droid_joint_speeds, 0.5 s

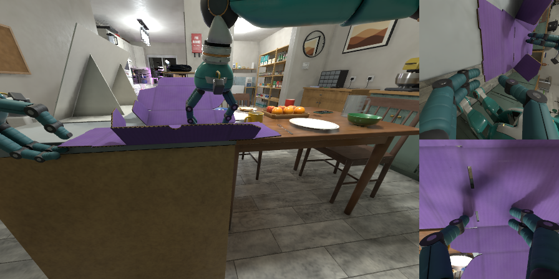R joints 98 48 -70 96 74 -83 -19, 566 -83 151, 27 3 -96, 2 100 4, 70, tips 0 -44 146, 12 43 146, -12 43 147. L joints 51 75 -33 92 -52 66 -85, 497 239 140, 5 -79 -61, -14 -61 78, 32, tips 0 25 145, 12 -24 146, -12 -24 147. Torso joints 431. Base. Camera 193 -15 253, 91 -16 -38, -17 -98 0

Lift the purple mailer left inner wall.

[0.00, 0.00, 0.00, 0.00, 0.00, 0.00, 0.00, 0.45, 0.000, 0.000, 0.000, 0.000, -0.002, 0.002, 0.000, 0.000, 0.000, 0.18, 0.04, -0.02, 0.17, -0.07, -0.02, 0.31, 0.74, 0.000, 0.000, 0.000, 0.000, 0.000, 0.000, 0.000, 0.000, 0.000, 0.000, 0.000, 0.000, 0.000]
